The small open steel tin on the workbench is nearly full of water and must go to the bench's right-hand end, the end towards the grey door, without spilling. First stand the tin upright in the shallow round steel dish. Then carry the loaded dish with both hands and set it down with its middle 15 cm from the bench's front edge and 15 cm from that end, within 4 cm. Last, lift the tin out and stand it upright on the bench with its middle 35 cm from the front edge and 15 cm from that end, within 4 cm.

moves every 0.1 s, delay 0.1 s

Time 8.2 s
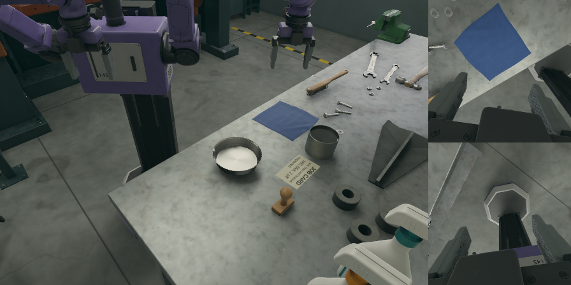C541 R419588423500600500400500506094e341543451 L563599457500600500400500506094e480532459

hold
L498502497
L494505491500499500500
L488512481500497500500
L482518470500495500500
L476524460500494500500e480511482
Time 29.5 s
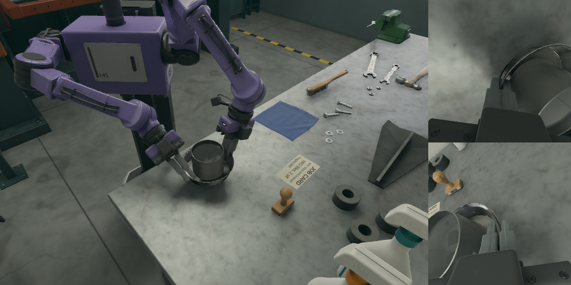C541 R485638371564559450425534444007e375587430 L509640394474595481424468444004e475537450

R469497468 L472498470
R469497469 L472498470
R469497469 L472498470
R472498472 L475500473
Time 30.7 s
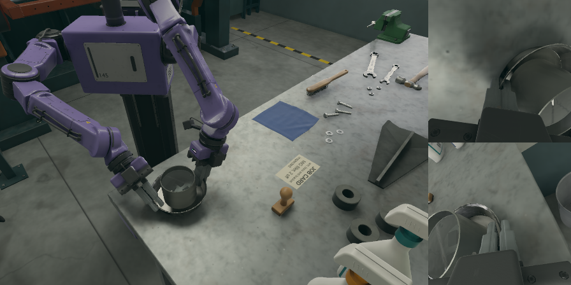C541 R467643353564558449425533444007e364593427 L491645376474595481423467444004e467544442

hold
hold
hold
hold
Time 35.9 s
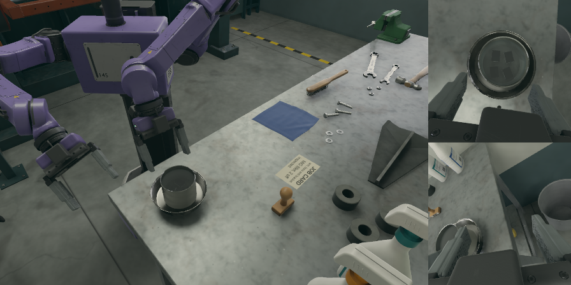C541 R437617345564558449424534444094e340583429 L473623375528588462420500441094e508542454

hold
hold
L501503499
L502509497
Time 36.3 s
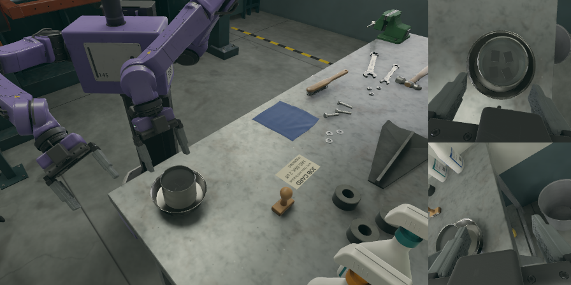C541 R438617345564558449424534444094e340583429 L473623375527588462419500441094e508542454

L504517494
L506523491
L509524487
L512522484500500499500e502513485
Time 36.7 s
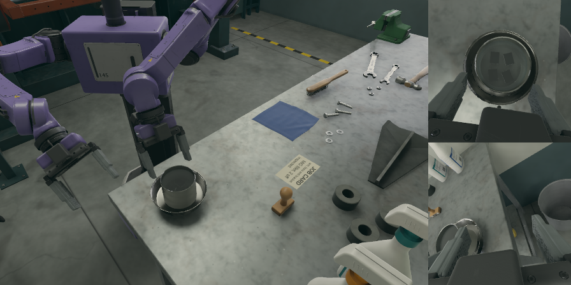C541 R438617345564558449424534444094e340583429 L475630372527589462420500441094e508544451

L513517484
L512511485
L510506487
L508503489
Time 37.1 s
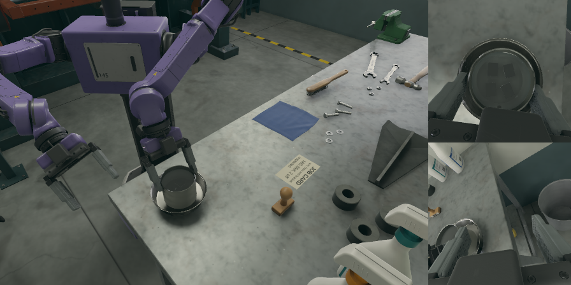C541 R438617345564558449424534444094e340583429 L479634367528588463420501441094e508548447

L505501493
hold
hold
hold
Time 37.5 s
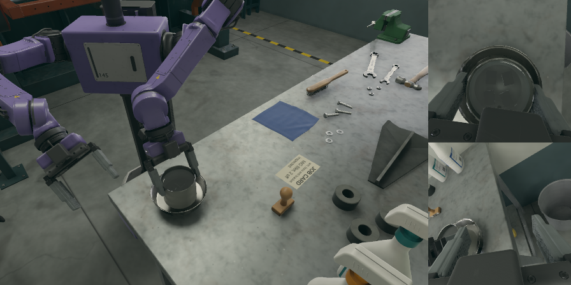C541 R438617345564558449424534444094e340583429 L480635365528588463420500441094e509548447

L500500500500500500460
L500500500500500500460
L500500500500500500460
L500500500500500500490
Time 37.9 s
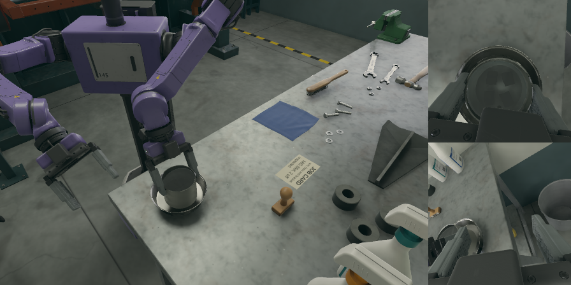C541 R438617345564558449424534444094e340583429 L480635365528588462419500441089e509549447

L500500500500500500490
L500500500500500500490
hold
hold
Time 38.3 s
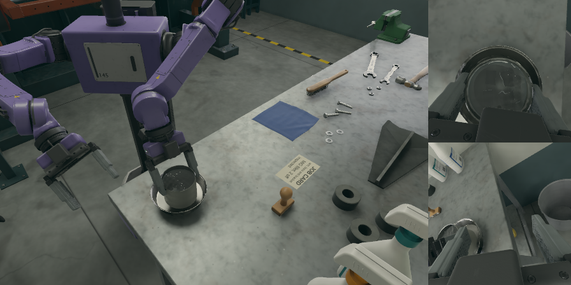C541 R438617345564558449424534444094e340583429 L480635365528588462419500441089e509548447

hold
hold
L500495500
L500489500
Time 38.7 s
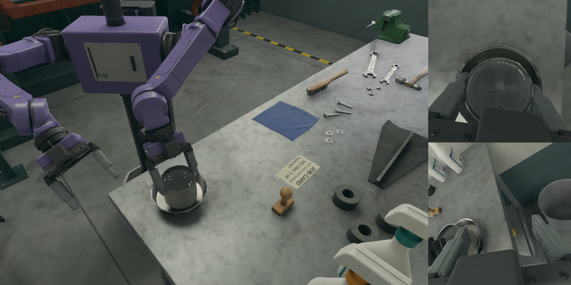C541 R438617345564558449424534444094e340583429 L480635365528588462419500441089e509548447

L500479500
L501471499
L503468496e505496508
L508471491
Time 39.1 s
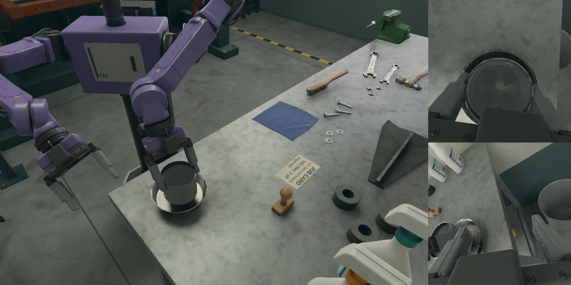C541 R438617345564558449424534444094e340583429 L481628365528589463419501441089e509547449

L516480482
L523489474
L531495466
L536497460
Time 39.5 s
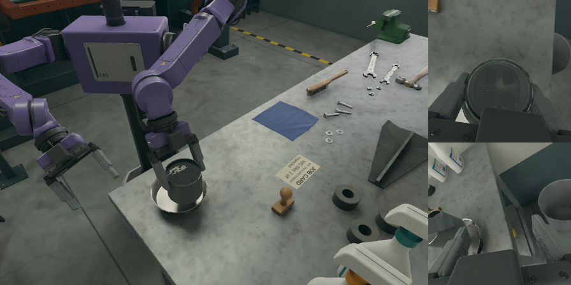C541 R438617345564558449424534444094e340583429 L486623359528589463419501441089e511548449

L540498455499500500500e503523480
L543498453e501526477
L543499453e498528475
L542500455e495529474
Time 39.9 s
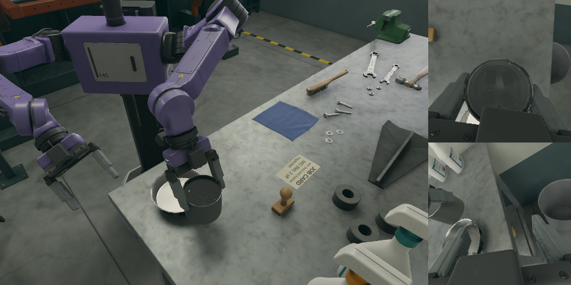C541 R438617345564558449424534444094e340583429 L498623344528589463420500441089e511555442

L536504460
L529510467
L521520476
L514527484
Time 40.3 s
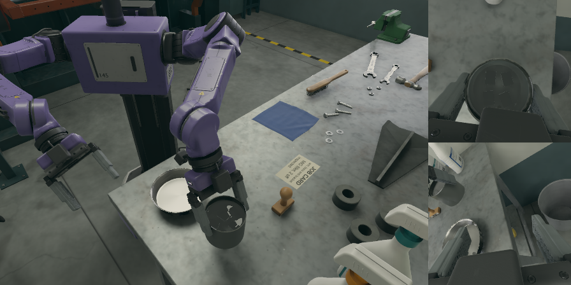C541 R438617345564558449424534444094e340583429 L510626330528589463420500441089e508566433

L508529491
L503527496
L500521499
L499515500
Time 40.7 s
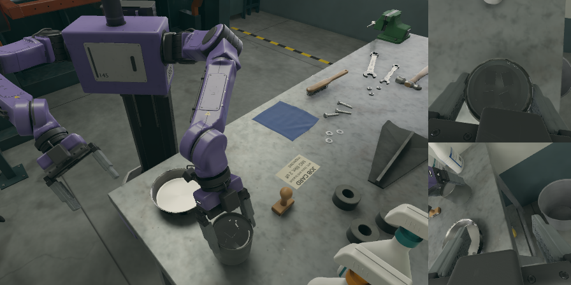C541 R438617345564558449424534444094e340583429 L513635328528588463420500441089e507570430

L499508501
hold
hold
hold
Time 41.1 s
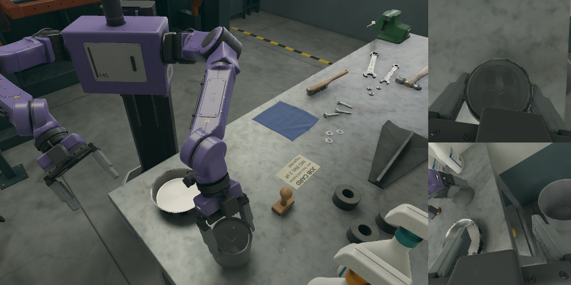C541 R438617345564558449424534444094e340583429 L513638327528588462419500441089e507572430

hold
hold
L500499500500500500510
hold
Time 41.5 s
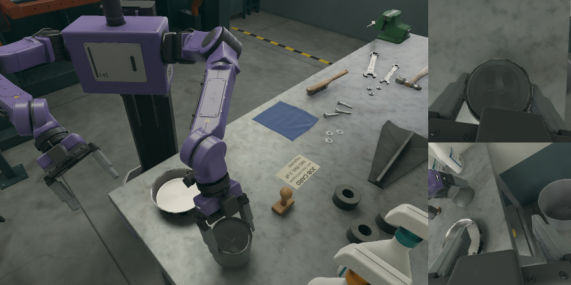C541 R438617345564558449424534444094e340583429 L513638328528588462420500441091e507572430

hold
hold
L498498502
L496493505
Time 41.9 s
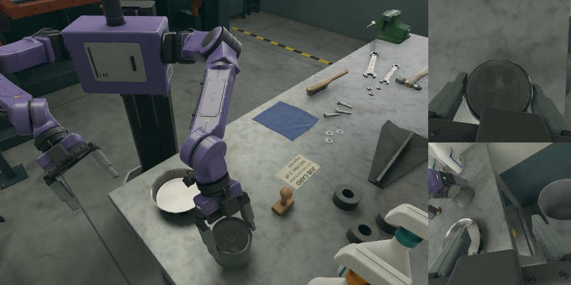C541 R438617345564558449424534444094e340583429 L513638327528588462419500441094e507572430

L492484511
L488474517e509480515
L482464524
L478456529
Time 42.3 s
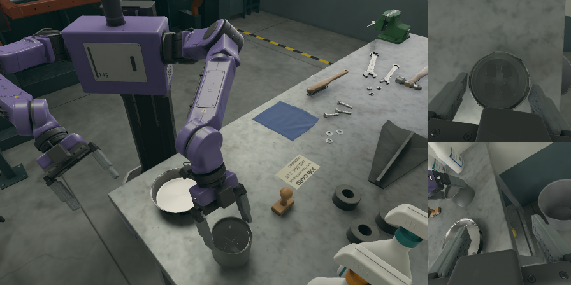C541 R438617345564558449424534444094e340583429 L509631332528588462419500441094e509566434

L477452531
L478454530
L481462525e504478520
L486471519
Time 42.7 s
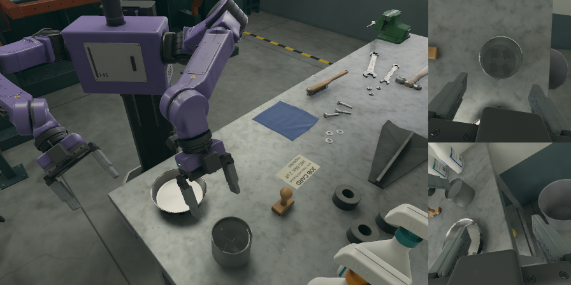C541 R438617345564558449424534444094e340583429 L503618341528588462419500441094e511557440

L491481512
hold
hold
L499499501
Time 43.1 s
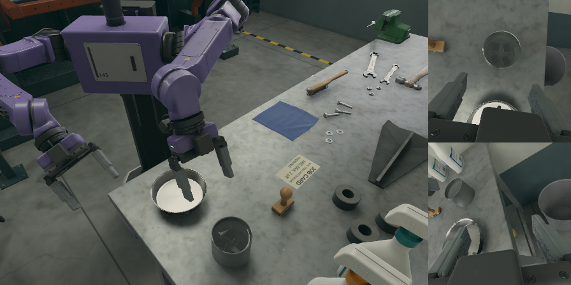C541 R438617345564558449424534444094e340583429 L500612345528588462419500441094e512553444

hold
hold
hold
hold
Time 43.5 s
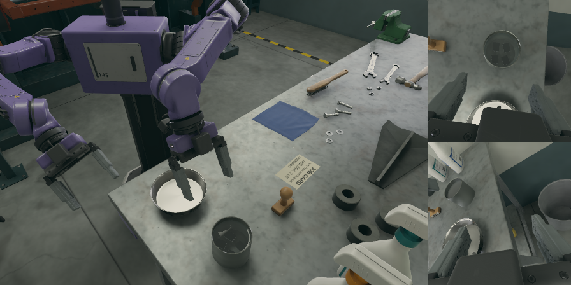C541 R438617345564558449424534444094e340583429 L500612345528588462419500441094e512553444

hold
hold
hold
hold
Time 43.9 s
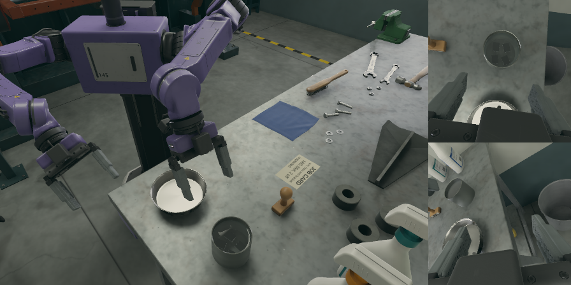C541 R438617345564558449424534444094e340583429 L500612345528588462419500441094e512553444

hold
hold
hold
hold
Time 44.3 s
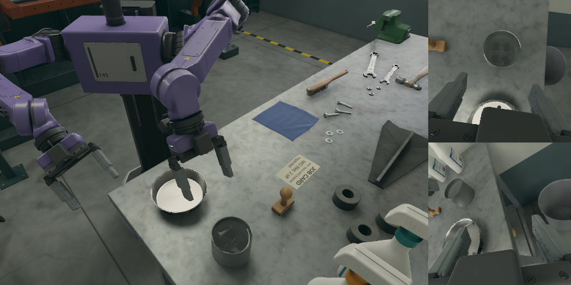C541 R438617345564558449424534444094e340583429 L500612345528588462419500441094e512553444

hold
hold
hold
hold
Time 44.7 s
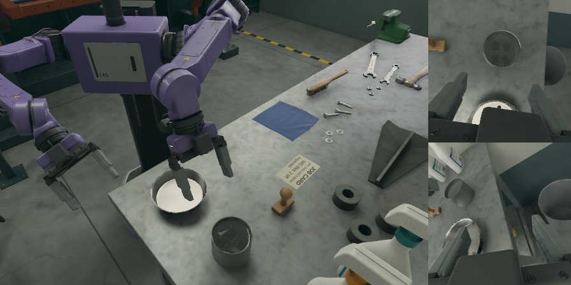C541 R438617345564558449424534444094e340583429 L500612345528588462419500441094e512553444

done
